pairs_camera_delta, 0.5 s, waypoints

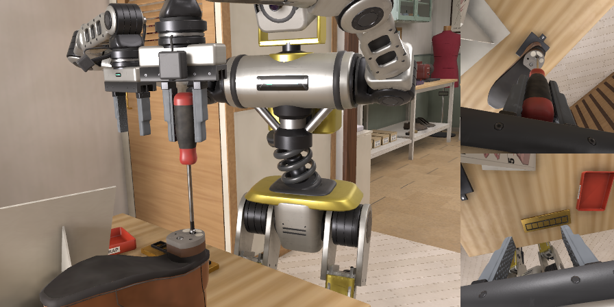R -195 -52 918, 4 98 21, -73 -12 68, 66. L -61 -29 645, 4 98 21, 96 3 -29, 29. Base. Camera 470, -4 -98 -21

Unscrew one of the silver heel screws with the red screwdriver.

R: position x=+0 y=+0 z=+0 | L: position x=-1 y=+2 z=+1 rotation rx=-2.8 ry=-65.8 rz=-14.4 grip=-29 | base forward=+0 left=+0 turn_left=+0.0
